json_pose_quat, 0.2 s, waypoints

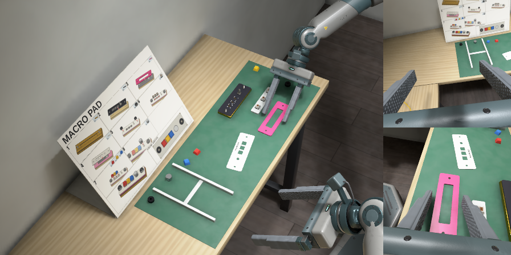R 407 -400 19, 44 59 -68, 81 -59 0, 60. L 534 153 320, 69 -43 -58, -57 -82 -7, 128. Base. Camera 721 806 1423, -2 -64 -76, -100 8 -4
{"right": {"position": [0.407, -0.400, 0.019], "rotation": [0.182, -0.817, -0.414, -0.359], "gripper": 0.060}, "left": {"position": [0.534, 0.153, 0.320], "rotation": [0.108, 0.843, -0.283, 0.445], "gripper": 0.128}, "base": [0.000, 0.000, 0.000]}

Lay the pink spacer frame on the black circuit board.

{"right": {"position": [0.409, -0.398, 0.015], "rotation": [0.181, -0.817, -0.413, -0.359]}, "left": {"position": [0.534, 0.152, 0.320], "rotation": [0.108, 0.842, -0.283, 0.446]}}
